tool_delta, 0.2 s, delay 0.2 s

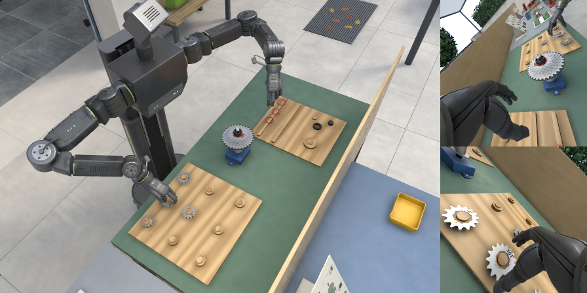R -270 1212 723, 2 100 -1, 92 -2 -39, 76, tips 13 -5 105, 20 84 105, 5 84 105, -8 34 56, -18 33 50. L 161 1046 1087, 0 100 0, 1 0 100, 50, tips 13 -8 105, 20 -70 106, 5 -71 106, -8 -33 56, -17 -33 50. Base. Camera 1259, -3 78 63, 100 4 0

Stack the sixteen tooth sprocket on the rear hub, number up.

R500500500500500500499i500500500m500500500r500500500l500499500 L493508500499500500501t500500500i500500500m500500500r500500500l500500500
